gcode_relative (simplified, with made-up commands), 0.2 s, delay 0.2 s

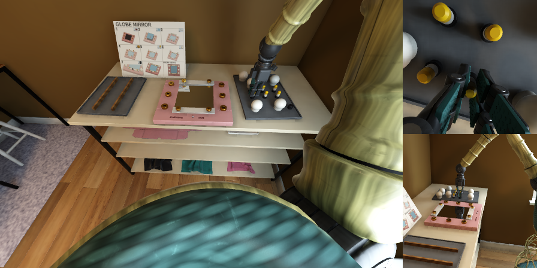R 647 -510 44, 1 0 -100, -97 25 0, 12. Base. Head -19 52. Camera 121 -25 521, 58 -20 -79, -33 -95 0

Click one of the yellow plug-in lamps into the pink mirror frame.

G91 G1 X8.4 Y14.5 Z35.2 A0.0 B0.0 C0.0 S0.0
